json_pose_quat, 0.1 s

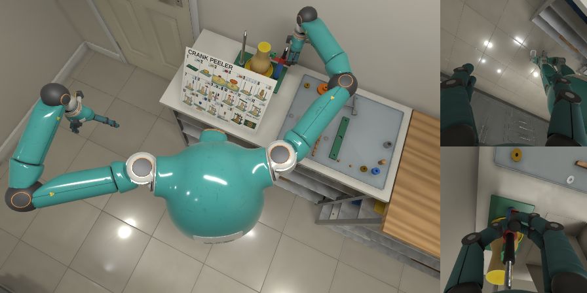R 538 -400 186, -1 -2 -100, -98 22 1, 11, tips 0 -15 145, 12 13 146, -12 13 146. L 231 430 278, 0 0 -100, 0 -100 0, 126, tips 0 75 145, 12 -74 147, -12 -74 147. Base. Camera -157 -10 1131, 30 -3 -95, -9 -100 0
{"right": {"position": [0.538, -0.400, 0.186], "rotation": [0.010, 0.626, -0.780, 0.002], "gripper": 0.011, "thumb": [0.000, -0.015, 0.145], "index": [0.012, 0.013, 0.146], "middle": [-0.012, 0.013, 0.146]}, "left": {"position": [0.231, 0.430, 0.278], "rotation": [0.000, 1.000, 0.000, 0.000], "gripper": 0.126, "thumb": [0.000, 0.075, 0.145], "index": [0.012, -0.074, 0.147], "middle": [-0.012, -0.074, 0.147]}, "base": [0.000, 0.000, 0.000]}

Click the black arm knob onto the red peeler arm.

{"right": {"position": [0.538, -0.400, 0.181], "rotation": [0.011, 0.626, -0.780, 0.002], "gripper": 0.000, "thumb": [0.000, 0.009, 0.133], "index": [0.012, -0.011, 0.134], "middle": [-0.012, -0.003, 0.139]}, "left": {"position": [0.232, 0.430, 0.278]}}
